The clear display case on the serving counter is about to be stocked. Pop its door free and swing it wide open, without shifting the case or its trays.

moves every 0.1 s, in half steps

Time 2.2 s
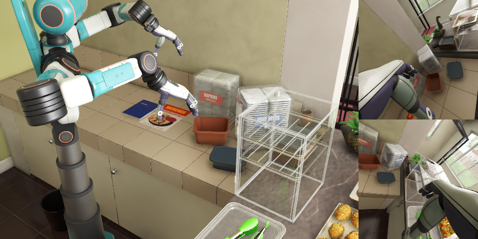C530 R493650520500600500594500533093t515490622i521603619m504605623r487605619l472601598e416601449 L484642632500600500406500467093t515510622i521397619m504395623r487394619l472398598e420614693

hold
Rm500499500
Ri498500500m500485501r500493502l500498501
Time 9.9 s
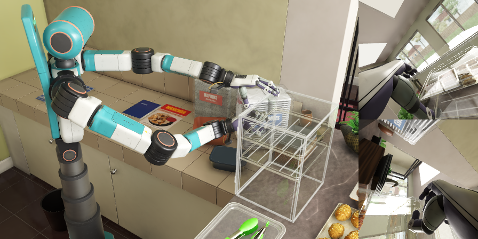C530 R580696572578500437555450567014t517525604i517571605m506536587r492531578l481532571e478687525 L571663563560578481426563523093t515510622i521394618m504390622r487393619l472398598e457644625

R515502490 L502542500m500506502
Rt500504500i500495499 L502546500i500505502m500508503r500504501
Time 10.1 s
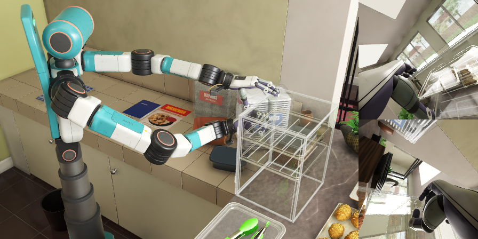C530 R582696571578500437555450567009t517528604i518567605m506536587r492531578l481532571e478686525 L571664563562576481427564523093t515510622i521391617m503387620r487390617l472398598e457646625

Ri501495499 L504548499i500508503m501512503r500506502
Rt501502499i501495499 L504546499i501510504m501515504r501509504
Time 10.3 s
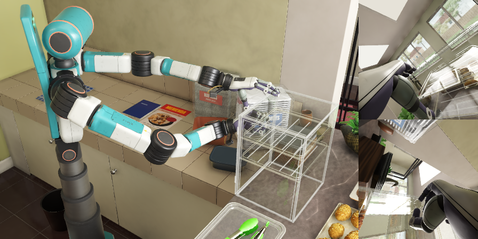C530 R582696571578500437554450567005t517530604i518564605m506536587r492531578l481532571e478686525 L571665563563575481428566523093t515510622i521388615m503384619r487387616l472398598e457648625

Rt501502500i501495499 Li501513505m501518505r501508504
Rt500503500i500495499 Li501515506m501521505r501512505
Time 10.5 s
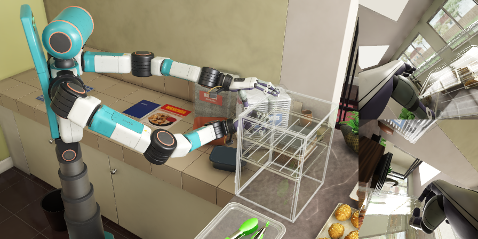C530 R582696571578500437554450567004t518530604i519562605m506536587r492531578l481532571e478686525 L571665563564575481429567523093t515510622i521388615m504384619r487387616l472398598e457649625

Rt500502499i500497499m500500499l501500500 Li500517506m501523505r500511504
Rt501508496i502491495m500498496r500499496l501500497 Li500518506m501525505r500512505
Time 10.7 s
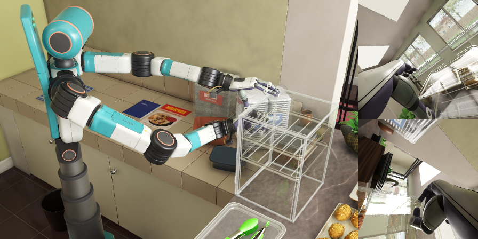C530 R582696571578500437554450567003t517531604i518561605m506536586r492531578l482532570e478686525 L571665563564574481429567523093t515510622i521389616m504385620r487388617l472398598e457649625

Rt502514492i503486490m500498496l502499496 Li500519506m501526505r500513505
Rt502516492i504484489m500498496r500499496 Li500521507m501528505r501515505
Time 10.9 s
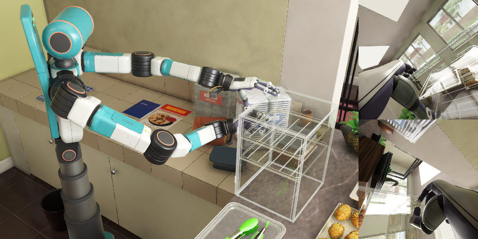C530 R582696571578500437555450567000t518533603i520561604m506535584r492531576l482531568e478686525 L571665563564574481429567523093t515510622i521390616m504386620r487389617l472398598e457649625

Rt502516491i503483488m500498496r500499496l502500496 Li500521507m501529505r501516505
Rt502515492m500499496r500499496l502500496 Li501522507m501530505r501516505
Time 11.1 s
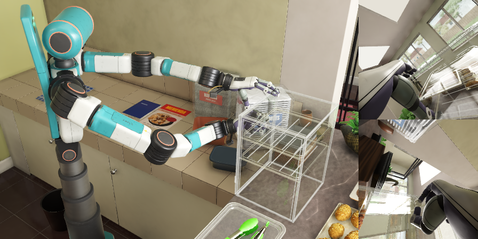C530 R582696571577500437555450567000t517534602i519560604m506534581r492530573l483531565e478686525 L572664563564574481429567523093t515510622i521392617m504388621r487391618l472398598e457648625

Rt502518491i504481487m500499496r500499496l501499496 Li501522506m501530504r501516504
R503504504m500499496r500499496l501499496 L504548497m501531504r501516504
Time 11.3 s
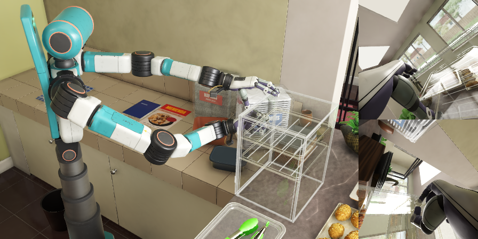C530 R582696571577500437555450567000t517535603i519560604m506533578r492529571l483530562e478686525 L572664563564574480430567523093t515510622i521393618m504389622r487392618l472398598e457648625

R501502504500498500500m500499496r500499496l501500496 L505550495i500522506m501532503
R497500505500496500500m501499496r500499496 L505550495i500522506m501532503r501515504
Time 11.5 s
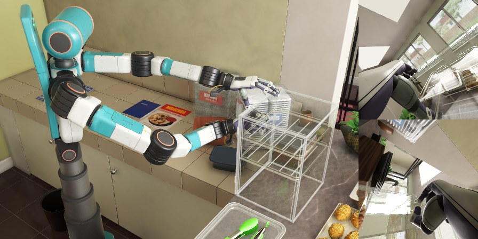C530 R582696571578500437554450567000t518535603i519560605m506533576r492529569l484530560e478686524 L572664563565574480430568522093t515510622i521396619m504392622r487395619l472398598e457648624

R493500507500494500500m501499496r500499496l500500498 L505552495m501532502r501515504
R488500512500492500500 Li501520505
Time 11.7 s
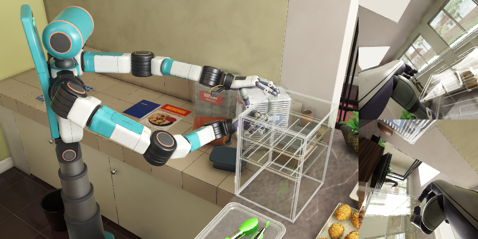C530 R581696571579500438553450568000t518535604i519561605m507532574r492528567l484530559e478686523 L573663563565573480430568522093t515510622i521398619m503394623r487397620l472398598e457648624

R482502515500488500500i505480484m500500497r500500497l500501499 L500556498
R481502517500488500500t501519488i504478483 L496558501r501511503
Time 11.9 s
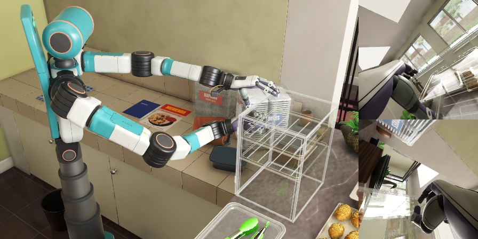C530 R580695571581499442550449570000t517537605i519556603m507532572r492528566l483531557e477686521 L573663563565573480430568522093t515510622i521398620m503395623r487397620l472398598e457648624

R484506517500492502500t502519486m500501498r500501497 Li501517504r501510503
R489514518t504516488i504485487 Lm502529502
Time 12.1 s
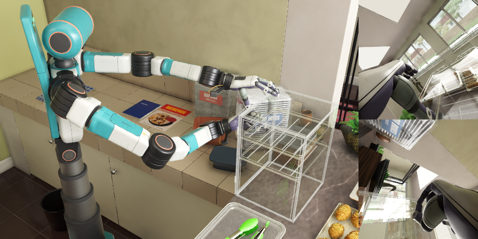C530 R577696574583500444549450572000t517542601i521551600m507532570r492529565l483531557e477687519 L572663563565574480430568522093t515510622i521397619m504393623r487396620l472398598e457648624

Rt503515491i503487491 Lr501511503
R506502497t503515490i503487490 Lm502531501r501511503
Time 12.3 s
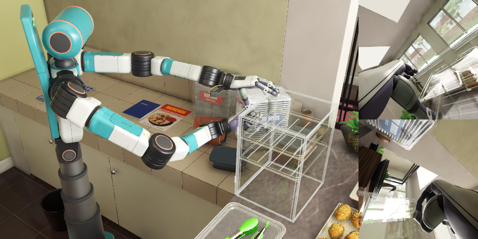C530 R577695574583500444549450572000t517543602i520551601m507533570r492529564l483531557e477687519 L572663563565574480430568522093t515510622i521397619m504393623r488395620l472398598e457648624

Rt503515489i503486489
Rt503516489l501500500 Lm501532501
Ri503485488 L506504499500500500500i500518504m501532501r501510503
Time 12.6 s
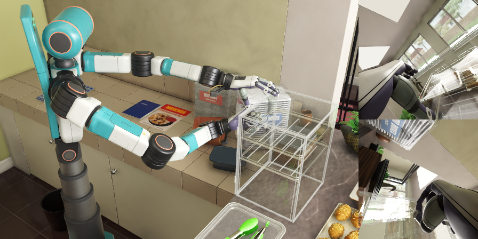C530 R577695574583500444549450572000t517543602i520551601m507533570r492529564l483531557e477687519 L572663563566573480430568522093t515510622i522398620m504395623r488397620l472398598e457648624

hold
R502502500t504515488i504486487 Li500512502r500503500
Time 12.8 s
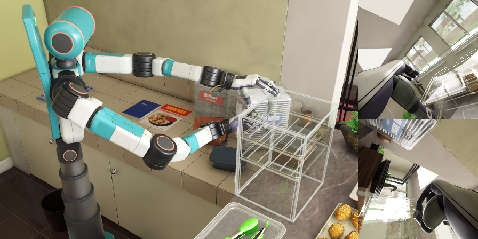C530 R578696574583500444549450572000t517543602i520551601m507533570r492529564l483531556e477687519 L574662563567571480432570522091t515510622i522405622m505403624r488403622l472398598e457649625

Rt503514488i504487487 Li500507501m500521499
Ri504488487 Li500505501m500519500r500498499
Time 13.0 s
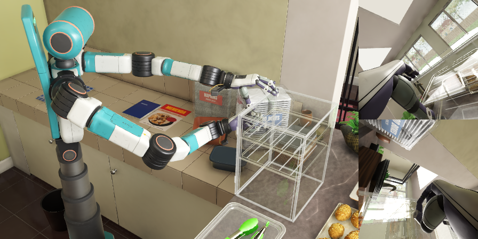C530 R578696574583500444549450572000t517543602i520551601m507533570r492529564l483531556e477687519 L573662563567572480432570522091t515510622i522405622m504403624r488403622l472398598e457648625

R502502500t503513489i504489488m500500499r499500498 L500520498i500503501m501518500r500493498
Rt502508494i503493493m500499498r499499497l500500498 Li500502500m501516500r499492498
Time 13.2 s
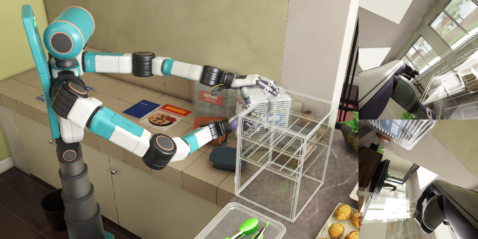C530 R578696574583500444549450572000t517543601i520551600m507533570r492529564l483531556e477687519 L573662563566572480431569522092t515510622i522404621m504402624r488399621l472398598e457648624

Rt501504497i502496495 Li500501500m501516500
Rt501499499i502501498m500499501r500500501l501499501 L498514498502500510500i499500500m500515500
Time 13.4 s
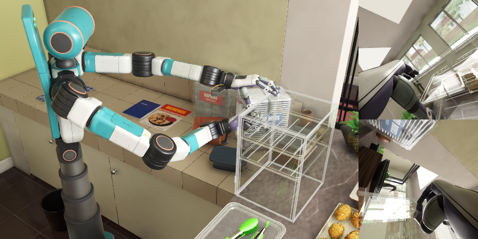C530 R578696574583500444549450572000t517542601i520552600m507532568r492528562l483531555e477687519 L573662563566573480431569522093t515510622i522402621m505400624r487395620l472398598e457648624

R502502500500502500500t500489503i500513503m499500507r500499505l500500504 L497508496502500514500i499500500m500515500
R502502500500504500500t499480504i498522505m499504516r500501509l500501511 L499506496505498515500i500499500m500514500
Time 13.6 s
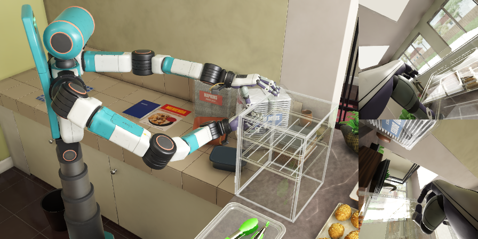C530 R578696574582500443549450571000t517539601i521555600m507531571r492528565l483530556e477687520 L573662563564575480429567522093t515510622i521402621m504400624r487395620l472398598e457646624

R502502502500504500500i498520505r499503512l499501511 L499504496505498515500i500498499m501513500
R502504502500504500500t500489502i498511502m500503509l500501507 L499508494504500513500i500497499m501511501
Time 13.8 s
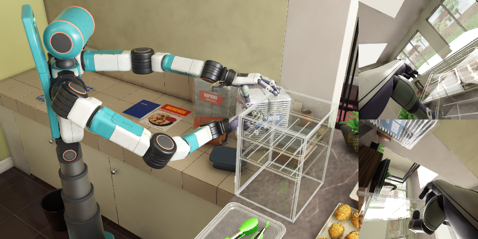C530 R578696574581500442551450570016t516523604i519573604m507535584r492530574l482531565e477687521 L573661563560578482425562523093t515510622i521401620m504401623r487395620l472398598e457643622

R502504502500506500500t500496500i498502501m500502504 L499512494502500510500i500497499m501510501
R502504502500506500500t501500499r500501502l500501505 L497520494501500508500i500497499m501509501
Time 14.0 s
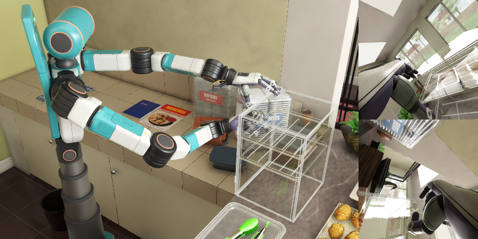C530 R578696574580500440552450569019t516521605i518574605m507536586r491531577l482532567e477688522 L573661563559579482424561523093t515510622i521399620m503400623r487395620l472398598e457642620

R502504502500506500500 L497528496i500497499m502508501
R504504499500506500500i500499500l500501502 L497536496m502508502
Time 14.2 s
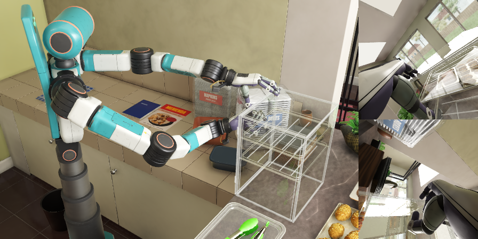C530 R578696574578500438554450568017t517523604i517574605m507536586r491531578l482532570e477688524 L573662563559579483425561523093t515510622i521397619m503396622r487395620l472398598e457643620

R504504501i500499500l500500501 L499544496m502509502
R506504499500502502500t500501500i500499500m500500501l500500501 L499552496m502511503
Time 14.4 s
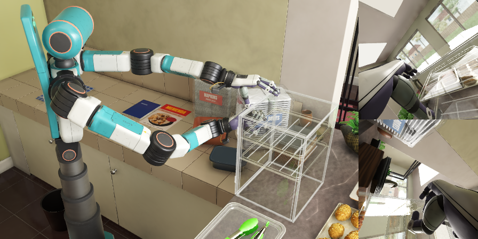C530 R578696575578500437554450567017t517523604i517573605m507536586r491531578l482532570e477688525 L572663563560578482426563523093t515510622i521394618m503392622r487393619l472398598e457644621

R509504494i500499500 L501562496
R515506492i500499500 L501566496i500504501m503516504
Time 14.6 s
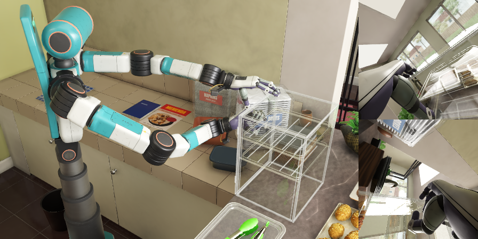C530 R578696574578500437555450567016t517523604i517573605m507536587r491531578l482532570e477688525 L572664563562577482427564523093t515510622i521392617m503389621r487391618l472398598e457646622

R518506489t500501500i500499500 L503568495i501506503m503519505r501505502
R522506486 L505566495i501510504m503523505r501508503
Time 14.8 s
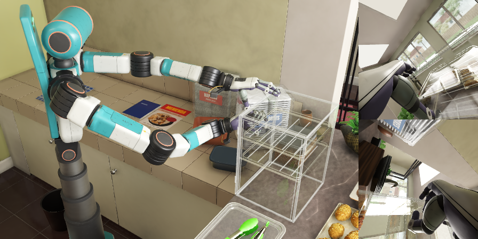C530 R579696574578500437555450567016t517524604i517572605m507536587r491531578l482532570e477688525 L572665563563576481428566522093t515510622i521388615m503385620r487387616l472398598e457648622

R522506484 Li501513505m503527506r501510504
R520508487 Li501515506m504530507r501513505
